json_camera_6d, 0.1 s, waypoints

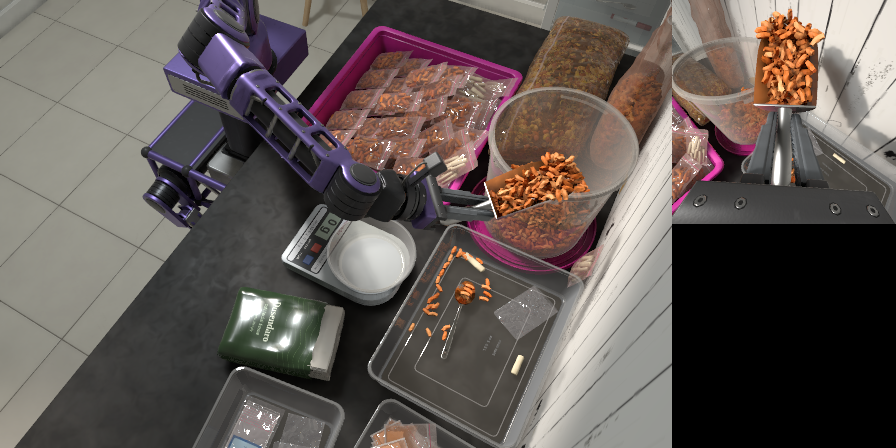R 236 -25 973, 87 9 48, 17 87 -46, 16. Camera 1114, -6 -54 -84
{"arm": {"position": [0.236, -0.025, 0.973], "rotation": [0.455, -0.486, -0.747, 0.167, 0.870, -0.464], "gripper": 0.016}}

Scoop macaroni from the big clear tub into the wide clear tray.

{"arm": {"position": [0.212, 0.030, 0.975], "rotation": [0.460, -0.476, -0.750, 0.136, 0.872, -0.471], "gripper": 0.000}}
